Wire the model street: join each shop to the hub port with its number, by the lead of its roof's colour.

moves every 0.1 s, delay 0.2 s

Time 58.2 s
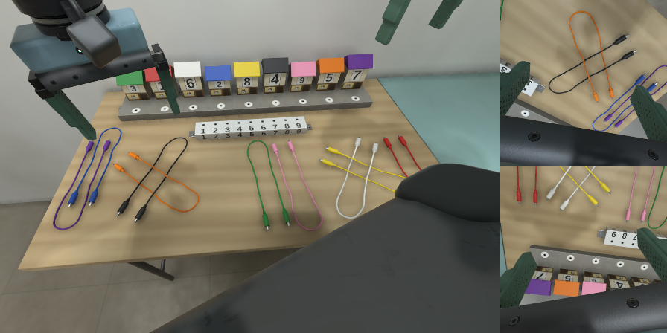C555 R562538341499600500411500455110e618495289 L456555309500600501410500456110e403513254 E474555

hold
B502500495
B506499483
B511498466
B515497451
B518496440
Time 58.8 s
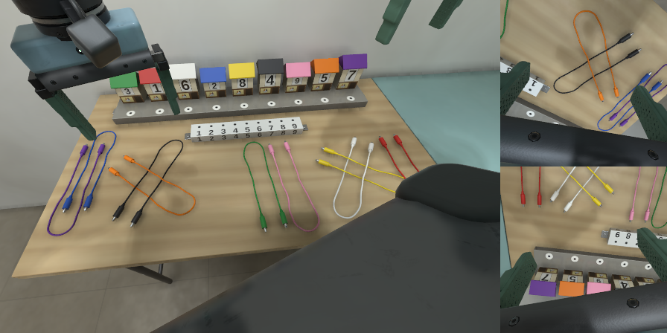C555 R562538341500600501411500455110e619495290 L456555309500600501410501456110e404513254 E474555

B521495434
B521495432
B520496436
B517497445
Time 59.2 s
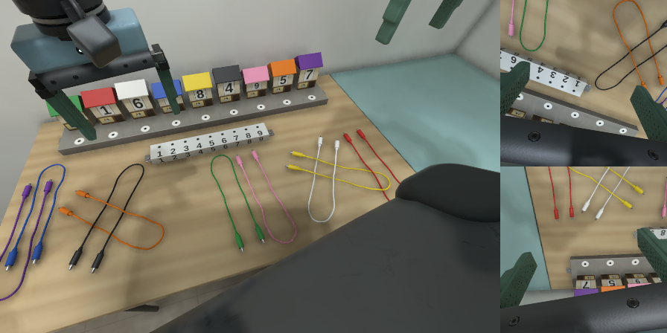C555 R562538341499600500411500455110e619495289 L456555309500600501410500456110e404513254 E474555

B513497458
B508498474
B503499490
hold
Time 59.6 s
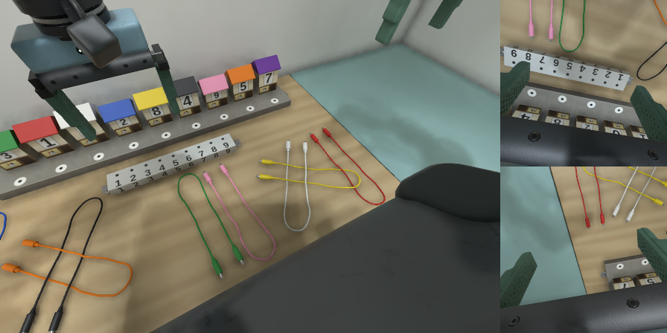C555 R562538341499600500411499455110e618495289 L456555309500600501410500456110e403513253 E474555

hold
hold
hold
E503501
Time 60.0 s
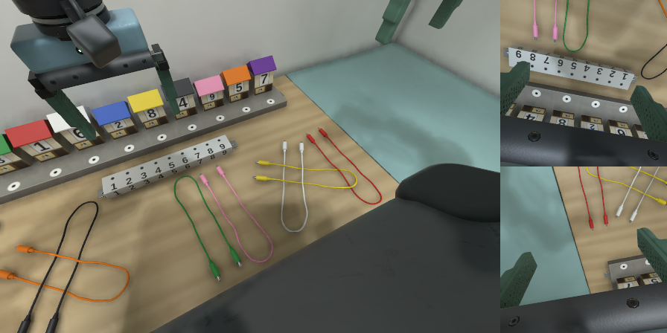C555 R562538341499600500411500455110e619495290 L456555309500600501410500456110e404513254 E474555

E521504
E550510
E578515
E591518
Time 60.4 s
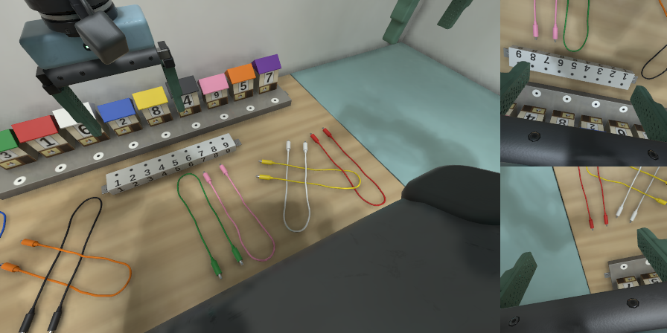C556 R570538336499600500407500462110e623495280 L462554312500600501407500463110e405513262 E478556

E582516
E554511
hold
hold
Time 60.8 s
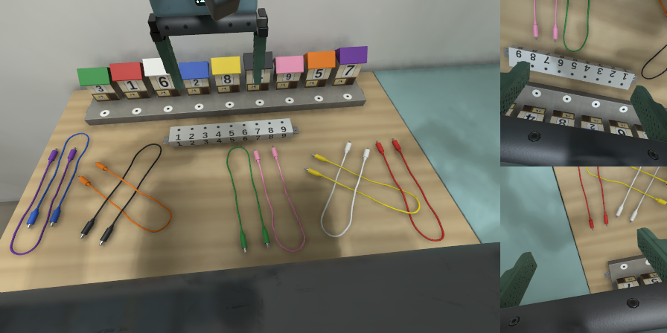C560 R601537306500600501400500496110e632494236 L492553321500600501400500497110e421512293 E498560

hold
hold
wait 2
L483503497500500500460
L465505494501501500460
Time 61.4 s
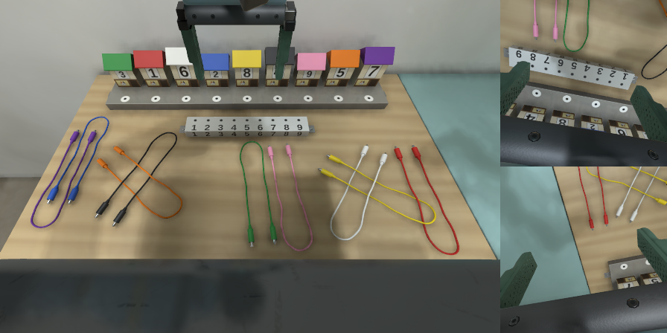C560 R604536303500600501400500499110e632493232 L495553321500600501400500500110e423512296 E500560

L454507492501501500460
L451507491501501500460e454506486
L449508491501502500460e451506481
L449507491501502500460
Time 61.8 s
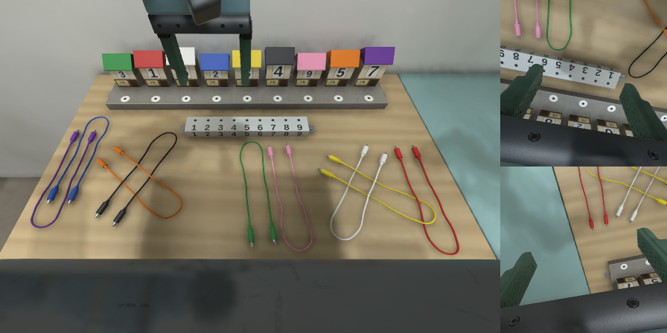C560 R604536303500600501400500499110e632493232 L480556319500600502400500501070e405515291 E500560

L449508490501501500472
L449508491501501501500
L449508491
L450507491500501500500e461511467
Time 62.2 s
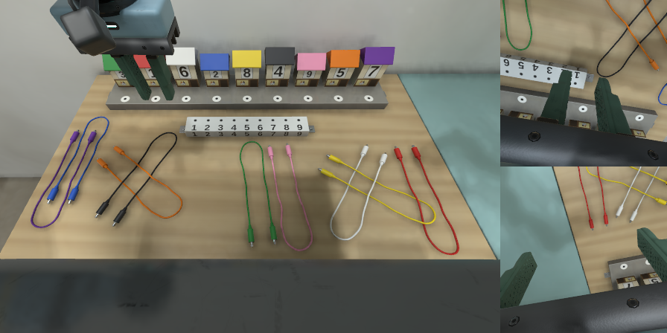C560 R604536303500600501400500499110e632494232 L457559315501600505400501504021e385519281 E500560

L450507491501502500500e465509465
L449507491501502500500e466509461
L449508490501501500500
L449508491501501500500
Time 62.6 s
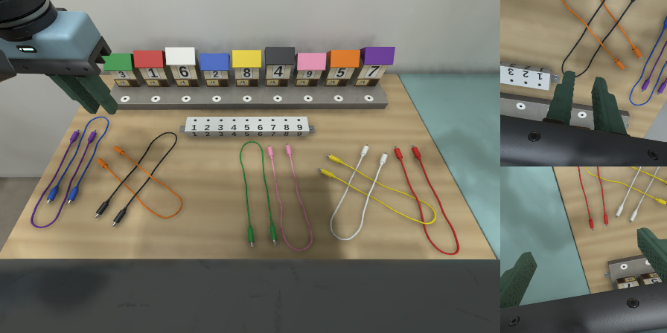C560 R604537303500600501400500499110e632494232 L435562311501600506400500506021e369524265 E500560

L450508491501501500500
L451508491501501500500
L457506493501501501500
L467504494501501501500
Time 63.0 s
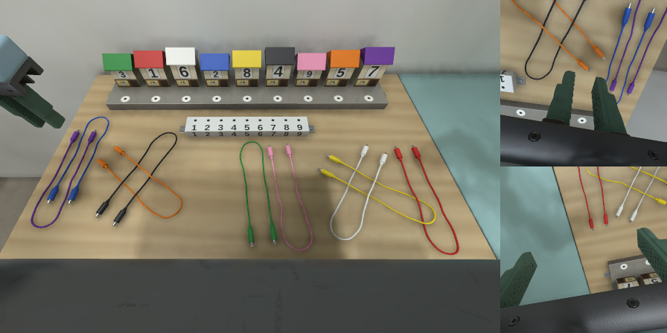C560 R604537303500600501400500499110e632494232 L413566307501600508400501508021e358530247 E500560

L482503497
hold
hold
hold
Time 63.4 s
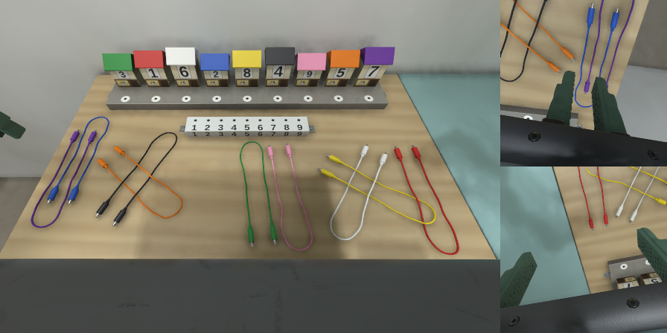C560 R604536303500600501400500499110e632494232 L401568305501600509400500509021e356532240 E500560

L500500500
R501500499
R503500499500501500500
R505501497500502500500
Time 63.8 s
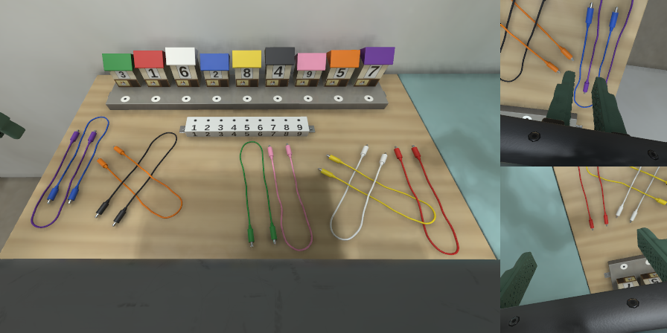C560 R604536303500600501400500499110e632494232 L401568305501600509400500509021e356532240 E500560

R508502496501502500500
R511503494501503500500e504504490
R513503492501504501500e504504488
R515504491501505501500e506508487
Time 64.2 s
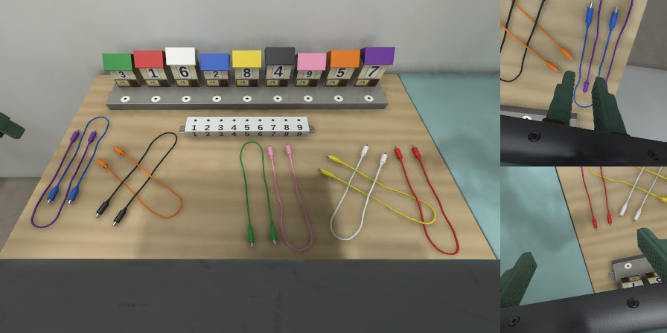C560 R607537301500600502400500503110e633495229 L401568305501600509400500509021e356532240 E500560

R516507490501505501500e508511487
R516509490500505501500e508513487
R516510489500505501500e508515487
R516512489500505501500e509517486
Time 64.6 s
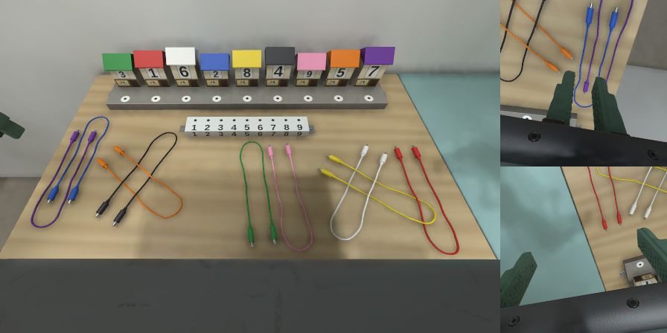C560 R614540297498600503401498510110e637500223 L401568305501600509400500509021e356532240 E500560

R514513489501505502500e509519487
R512516490500504503500e509521488
R509518492500503503500e508523491
R506519494500503503500e507523495
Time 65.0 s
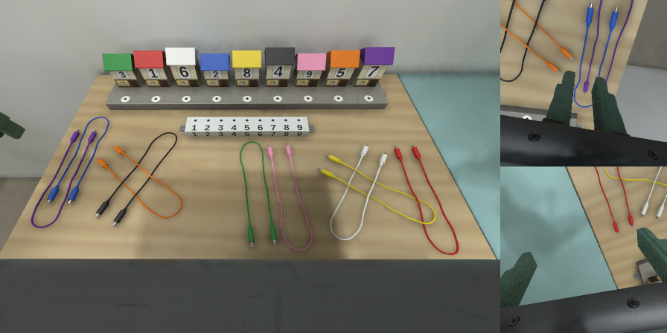C560 R621547292494600504402493518110e641509217 L401568305501600509400500509021e356532240 E500560

R502520495500502503500e507525496
R499520497500500502500e506524500
R496520500500499502500e506527502
R492520503500499502500e505527506
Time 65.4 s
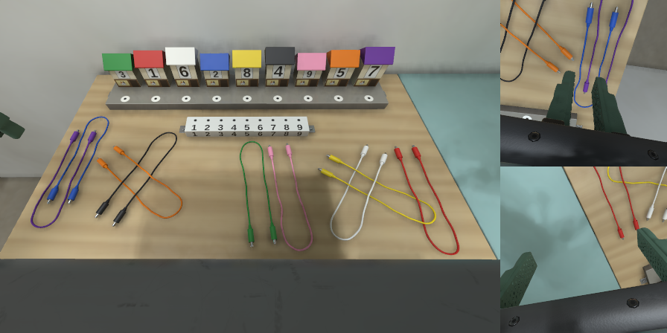C560 R621555290491599504402490519110e644519215 L401567305501600509400500509021e356532240 E500560

R489518505500498502500e504525509 L500500500
R487516506500496501500e502520512
R485514508500495501500e502518514
R483514509500495500500e500518516
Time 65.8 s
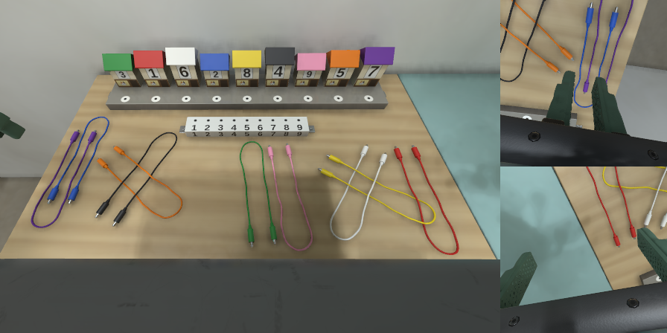C560 R617562292488599505402487516110e645530219 L401568305501600509400500509021e356532240 E500560

R483510510501495499500e499516517
R482508510501495498500
R482506510501494498500
R483504510501494498500e498509519
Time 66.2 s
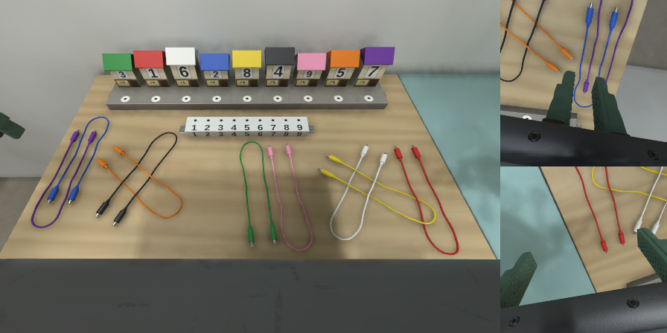C560 R609567297489599504401489508110e645538227 L401568305501600509400500509021e356532240 E500560

R484502510502495497500e498495515
R484500509502495496500e498493514
R486500508502495497500e497496515
R489500507501496497500e498499512
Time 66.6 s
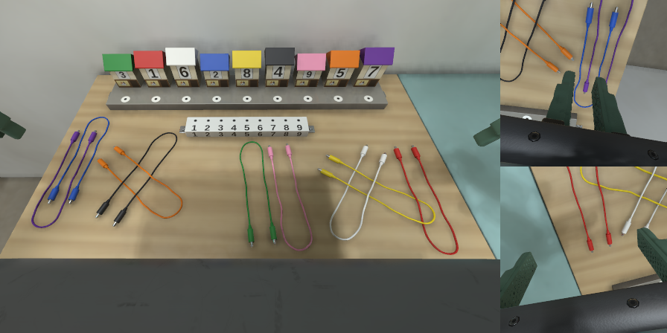C560 R602569301493600506400493500110e644539235 L401568305501600509400500509021e356532240 E500560

R490499506501496497500e498499511
R491499504501497497500e498499509
R493499503501497498500e498499507
R495499503501498498500e499499505
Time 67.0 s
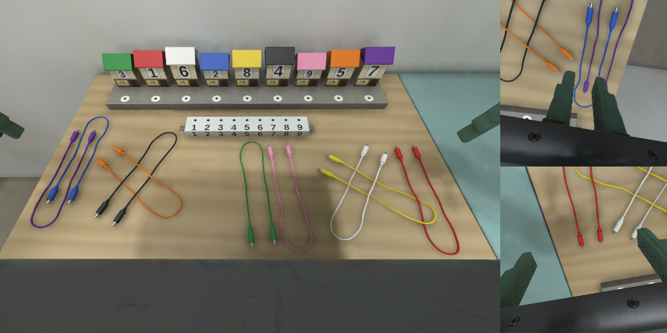C560 R597568303498600508400498493110e642538240 L401567305501600509400500509021e356532240 E500560

R497499502501499499500
hold
hold
hold
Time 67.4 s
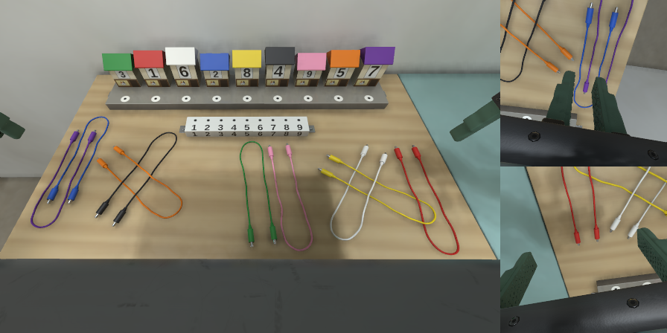C560 R596567304499600509400500492110e642538242 L401567305501600509400500509021e356532240 E500560

L516503498495499500500
L533507496491498500500e511494529
L544510495488498501500e515491537
L548510493487497501500
L550510493487497501500
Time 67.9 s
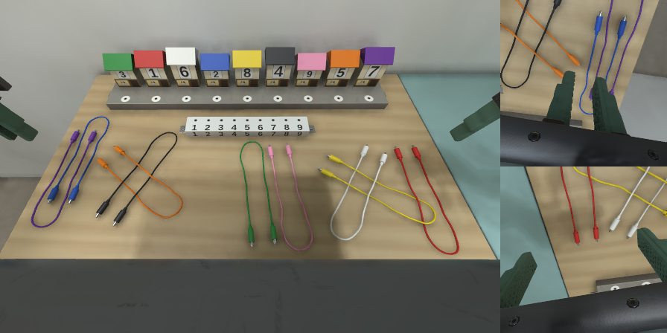C560 R596567304499600509400500492110e642538242 L410570303500600500400500507021e360530251 E500560

L550510493487497500500
L549510493486497500500
L549509494486497500500e532499539
L550509494487498500500e535500537
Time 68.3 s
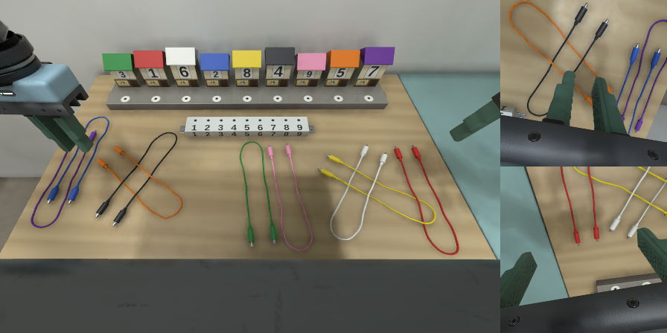C560 R596567304499600509400500492110e642538242 L432574300500598480400500502021e372529270 E500560

L550509493487497500500e536505534
L550510493487497499500e539508532
L549509494487497499500e539509528
L550509494487497499500e542511526
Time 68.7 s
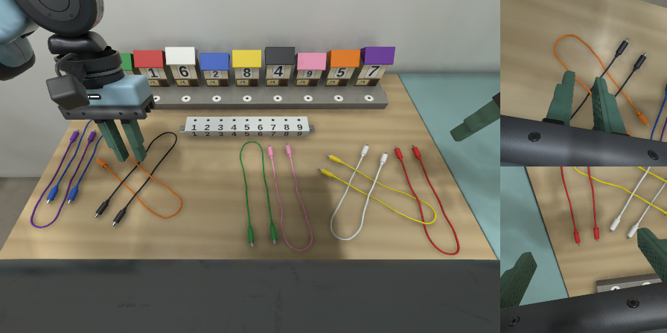C560 R596567304499600509400500492110e642538242 L454578297500592460400500498021e388530285 E500560

L550509494487497499500e543513523
L550509493486497499500e542515519
L549509493487497498500e543517516
L548512493487497498500e541520512
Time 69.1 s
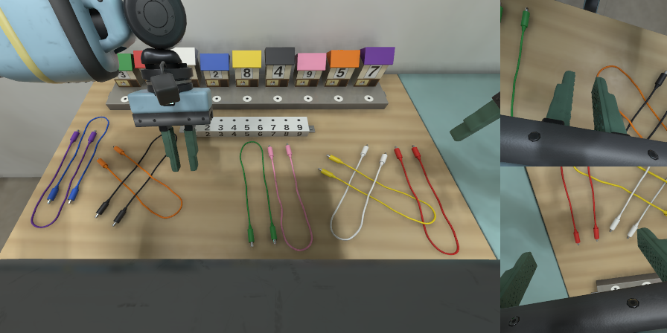C560 R596567304499600509400500492110e642538242 L478582294504580440400500493021e407536295 E500560

L543517492487497498500e539523509
L528523491489497499500
L513524491492498499500
L504516494
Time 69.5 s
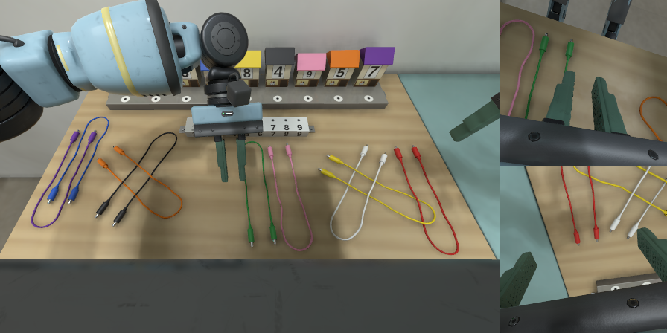C560 R596567304499600509400500492110e642538242 L495588291508568427401500490021e422546299 E500560

hold
hold
hold
L501503492500500500504
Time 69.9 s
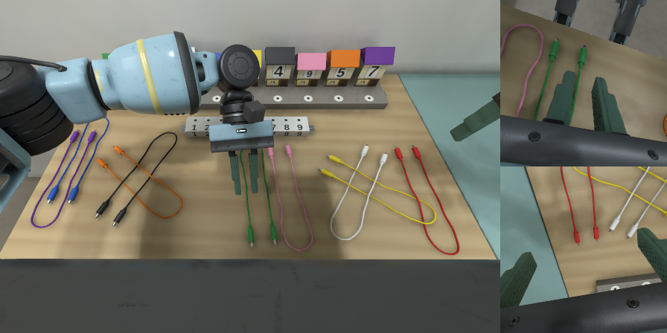C560 R596567304499600509400500492110e642538242 L497594289509564424401500489021e423549299 E500560

L502506482
L503507475
L503508473500501500500
L503512473e498505499
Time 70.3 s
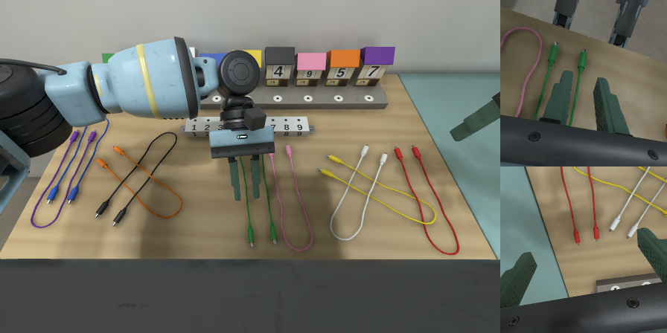C560 R596567304499600509400500492110e642538242 L498595284509564424401500489025e422551298 E500560

L503515476
L502518485
L501520494
L500517497
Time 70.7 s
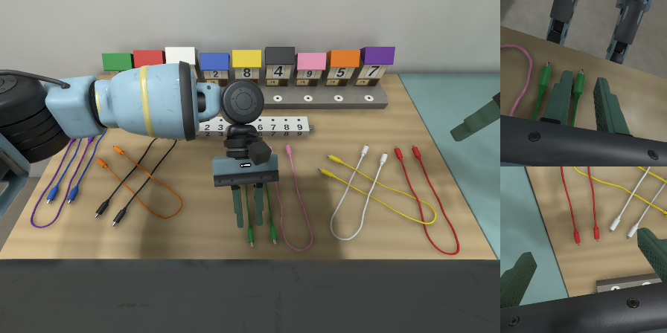C560 R596567304499600509400500492110e642538242 L499601273508564424401500490025e421554298 E500560

L500513497
L500507499
hold
hold
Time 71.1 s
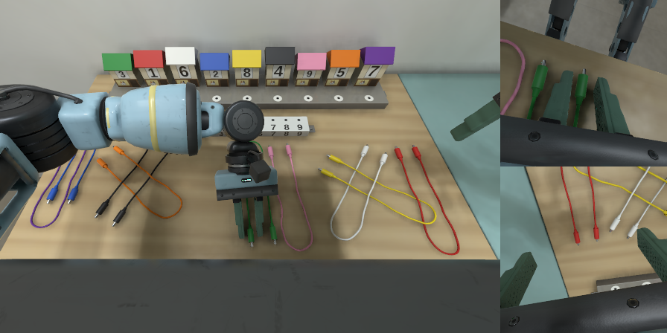C560 R596567304499600509400500492110e642538242 L499608272508564424401500490025e422557297 E500560

hold
L500502500
L500504500
L500505500
L500500500
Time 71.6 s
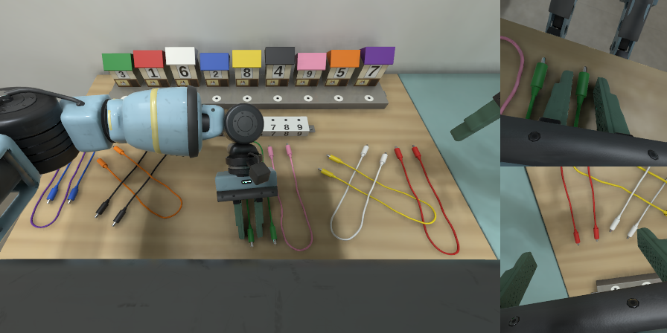C560 R596567304499600509400500492110e642538242 L499608272508564424401500490024e422558297 E500560

hold
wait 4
L500500500500500500476
hold
hold
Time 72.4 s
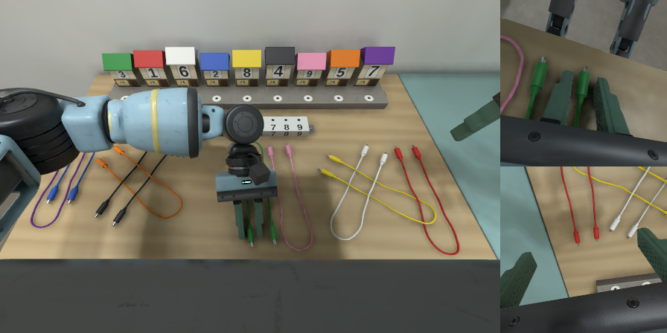C560 R596567304499600509400500492110e642538242 L499608272508564424401500490024e422558297 E500560

hold
hold
hold
L500486500
L498472503501501500500
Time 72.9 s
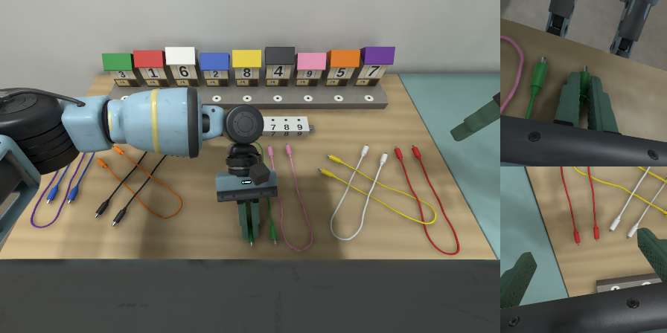C560 R596567304499600509400500492110e642538242 L499608272508564424401500490010e422558297 E500560

L489467512506501501500
L478469522511501501500
L470476529514501501500
L466485533516501502500e473470495
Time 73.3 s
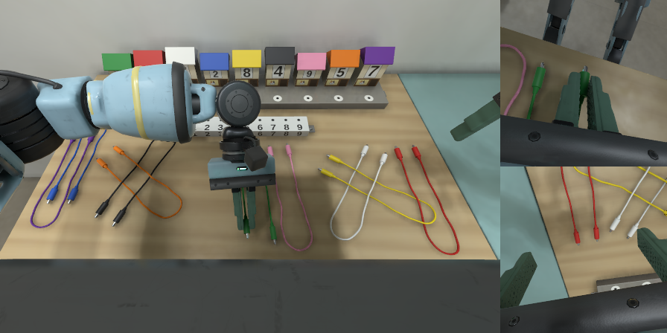C560 R596567304499600509400500492110e642538242 L495596277507571430400501490010e416548298 E500560

L466490535517501502500e474473493
L466492536518502502500e474477491
L465493536518502502500e475482490
L465492536518501502500e474484488
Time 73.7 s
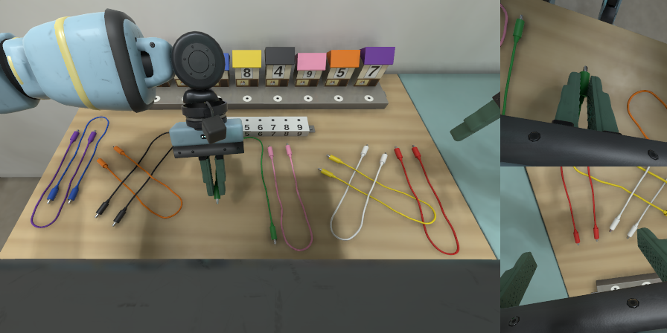C560 R596567304499600509400500492110e642538242 L478590294504588453400500493010e405537295 E500560

L465492536517501501500e475486487
L465492536518501501500e476487486
L465494536518501501500e477488485
L466495536518501501500
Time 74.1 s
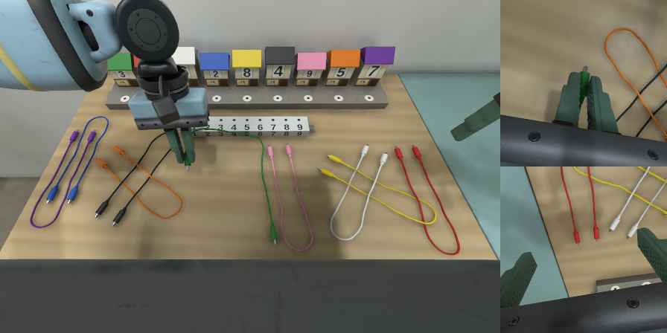C560 R596567304499600509400500492110e642538242 L464586308502597475400501494010e394530289 E500560

L466496536518501501500
L466498536517501502500
L465497536518501501500
L465498536518501501500
